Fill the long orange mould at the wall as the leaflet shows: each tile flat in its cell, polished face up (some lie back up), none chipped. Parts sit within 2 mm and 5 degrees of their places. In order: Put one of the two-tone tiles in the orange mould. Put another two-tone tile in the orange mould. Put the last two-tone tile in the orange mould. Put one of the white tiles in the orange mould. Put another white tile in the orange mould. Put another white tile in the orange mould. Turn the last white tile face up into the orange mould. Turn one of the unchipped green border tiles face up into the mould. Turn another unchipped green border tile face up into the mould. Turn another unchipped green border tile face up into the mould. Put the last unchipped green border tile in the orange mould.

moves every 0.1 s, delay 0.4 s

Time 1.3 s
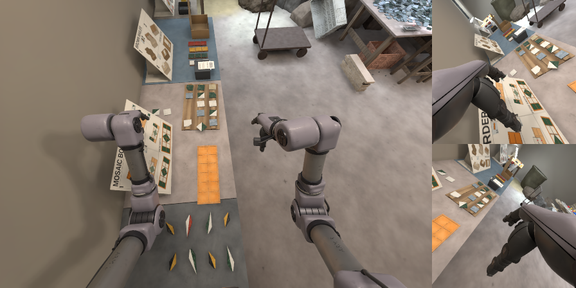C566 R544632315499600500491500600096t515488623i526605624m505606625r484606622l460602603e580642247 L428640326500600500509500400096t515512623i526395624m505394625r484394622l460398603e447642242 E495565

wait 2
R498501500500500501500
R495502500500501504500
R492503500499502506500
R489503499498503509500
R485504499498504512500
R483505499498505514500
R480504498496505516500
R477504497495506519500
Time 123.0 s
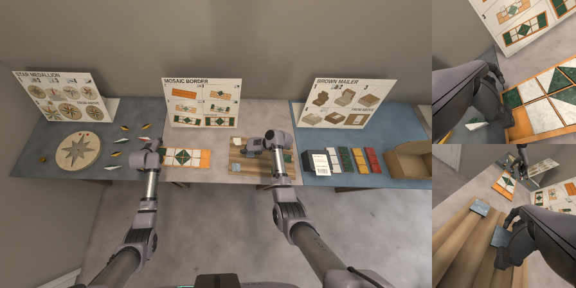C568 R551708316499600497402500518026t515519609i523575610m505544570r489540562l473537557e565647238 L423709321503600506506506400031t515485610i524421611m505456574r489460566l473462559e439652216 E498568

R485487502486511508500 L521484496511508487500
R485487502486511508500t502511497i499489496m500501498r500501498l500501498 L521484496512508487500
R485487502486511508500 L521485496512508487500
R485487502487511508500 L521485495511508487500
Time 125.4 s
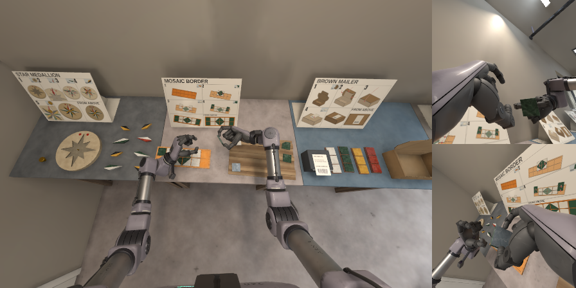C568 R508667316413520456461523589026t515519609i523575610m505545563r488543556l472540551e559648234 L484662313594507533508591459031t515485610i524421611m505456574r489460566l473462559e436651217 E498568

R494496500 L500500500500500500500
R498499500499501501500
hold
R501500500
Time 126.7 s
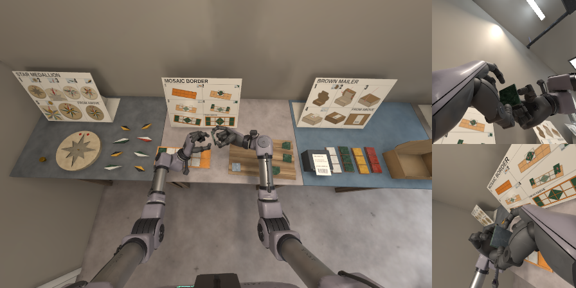C568 R500661316404499470473538588026t515519609i523575610m505545563r488543556l472540551e552651226 L497660317595497531514593466031t515485610i524421611m505456574r489460566l473462559e446650225 E498568

hold
Lt501497499i500504499
Lt500495499i499505499
hold
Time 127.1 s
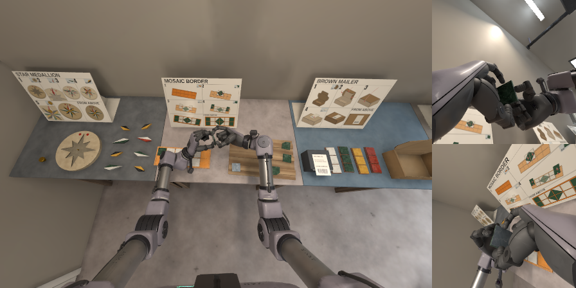C568 R500661316404500470472538588026t515519609i523575610m505545563r488543556l472540551e552651226 L501660318595496532515593467031t515485610i524421611m505456574r489460566l473462559e448649227 E498568

Lt500501500i500499500
Lt501498500i500502499m500500499r500500499l500500499
Lm500500497r500500498l500500498
Lt500494499i499506498r500500497
Lm500500497r500500497l500500498
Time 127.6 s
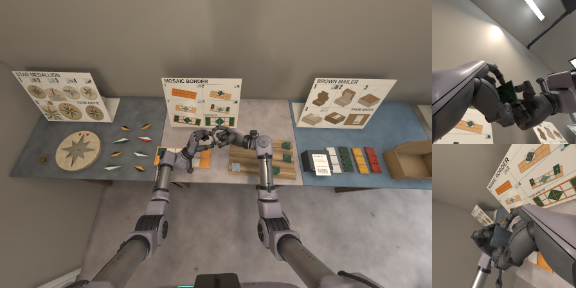C568 R500661316404500470472538588026t515519609i523575610m505545563r488543556l472540551e552651226 L500660318595496532515593467028t515483609i524424610m505456574r489460566l473462559e448649227 E498568

Lm500500497l500499498
hold
Lt501495499
Rt501506499i499494498 L501500500t501494499i500505499r500499499l500500499
R499501500t500501500i500499500 L501501500m500500499r500499498
R499502500t500499500i500501500 Lt501493498i500506498m500500498l500500498
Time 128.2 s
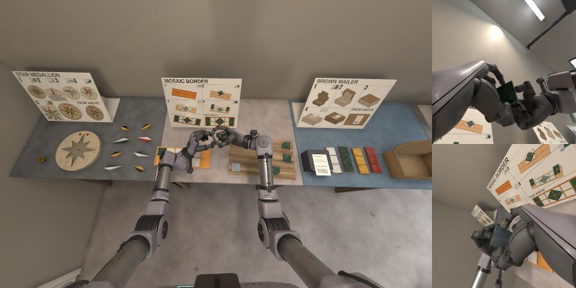C568 R500661316404500470473538588026t515519609i523575610m505545563r488543556l472540551e552651226 L500660318595496532515593467026t515482609i523426609m505456569r489460562l473462556e448649227 E498568

Rt500499500 L501501500
R499501500t500498500i500502500 L501501500t501492498i499508498m500500498r500500498l500499498
R500502500t500498500i500502500 L500502500
R507502502t500496501i500504501 L493502498t501490498i499509497m500499498r500499498l500499499
R520501506500500499500 L480501494500499500500t501489498i499510497m500499498r500499498l500500499
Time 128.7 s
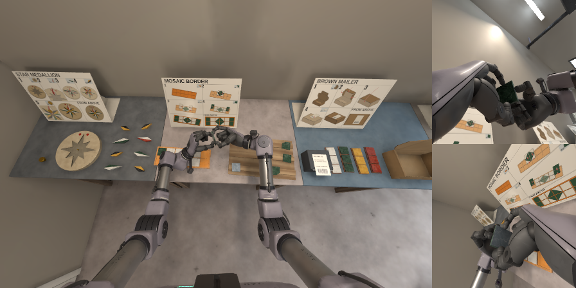C568 R500661316404500470472538588027t515518609i523575610m505545563r488543556l472540551e552651226 L500661318595496532515593467025t515482609i523426609m505456568r488459560l473461554e448649227 E498568

R526502506503497498500i500502501m500499505r500499504l500499503 L471504492497498503500
R525507502509493495500m500498507r500499505l501498505 L466510491493496507500i499511496m500500498r500499498l500499498
R517511498512490493500t501500500i500499500m500498508r500500506l501498506 L466512493490493510500
R510512496513490492500m500500506r500499506l500499505 L471513495488492511500
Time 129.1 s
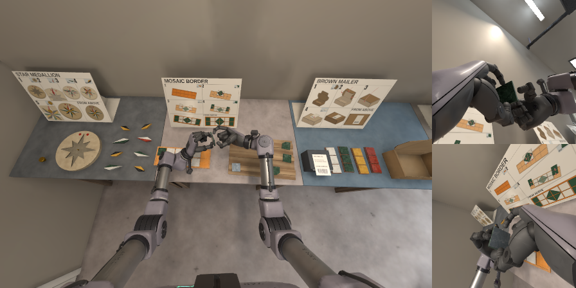C568 R502662317404500470472538588031t515515609i524578611m505545563r488543556l472540551e553651227 L498661317595496532515593467026t515481609i523426610m505456566r488458558l472460553e447649227 E498568

R507512495514490492500m500501504 L474513497488492511500
R507512494514489492500r500498504l500500502 L476513497488492511500
R506511494513489492500m500500502r500499502 L476513497488492512500
R506511494513489492500 L476514497488492512500t502489497m500500499
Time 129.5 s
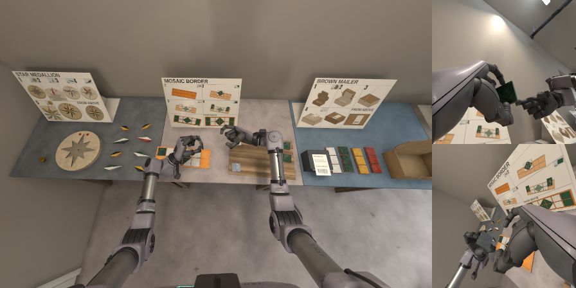C568 R511666317409512461465529589032t515514609i524579611m505543570r488542561l473538556e562649232 L484666314592511538507590457026t514481609i523426610m505455564r488457556l472460551e438652216 E498568

R506512494514489492500 L475514498487492512500
R506512494514489492500 L476514498487492512500
R506511494514489492500 L476514498488492512500
R506511493514489492500 L477514498488492512500
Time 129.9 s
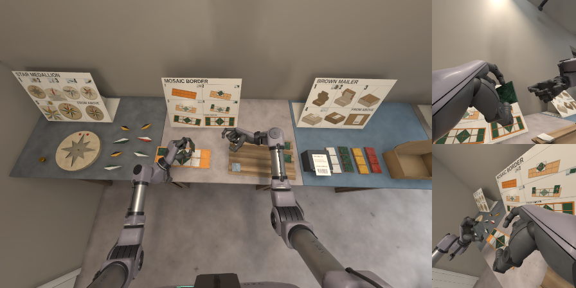C568 R515671314418531452454515587032t516514609i524578611m505544574r489540566l473538559e564648235 L473673313583534544498581441026t514481609i523426610m505455563r488457556l472460551e430652205 E498568

R505511493513490492500 L477514498488492513500
R506512493513490492500 L477514499488492513500
R506512493514489492500 L477514499488492512500
R506512493514489492500 L477514499488492512500
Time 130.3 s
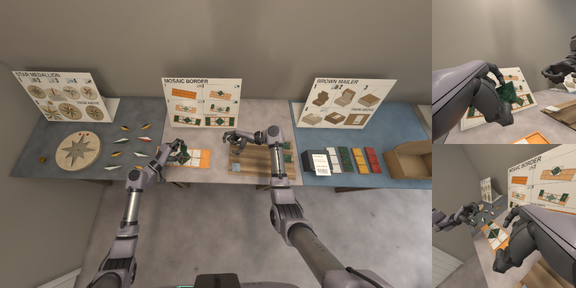C568 R518677311432551448441503581032t516514609i524578611m505543574r489540566l473538559e563647237 L462680312570556544492567427026t514481609i523426610m505455562r488457556l472460551e426651196 E498568

R505512492513489492500 L476515498487492513500
R505512492513489492500 L477516499487492513500
R505512492514489492500 L477516500487492512500
R506512492514489492500 L477516499487492513500
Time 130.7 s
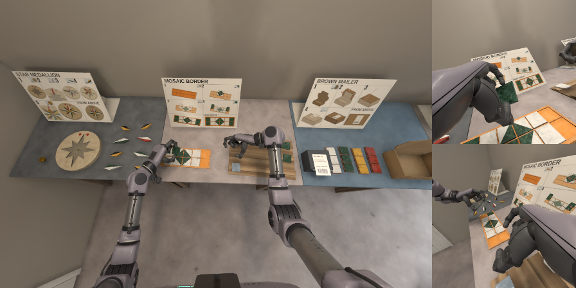C568 R521683308447569451429495570032t516514609i524578611m505543574r489540566l473538559e561647236 L451686312553575540491552415025t514481609i523426610m505455562r488457556l472460551e428651193 E498568

R505512492513490492500 L477516499487492513500
R506512492513490491500 L478517499487492513500
R506513491514489491500 L477517500487493513500t503488497
R505513491514489492500 L477517499486493513500
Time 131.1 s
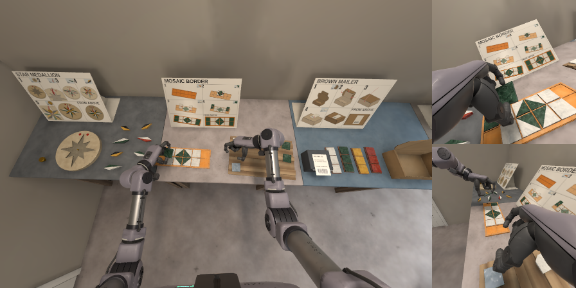C568 R524689305464584460417491556032t516514609i524578611m505543574r489540566l473538559e559649234 L439693311534589529494533406025t514481609i523426610m505455562r488457556l472460551e431652194 E498568

R505513491513489492500 L479521499487493512500
R506513492513489492500 L482528500489493510500
R506513491513489492500 L487531500492495508500
R506515490514489492500 L494531499495498504500
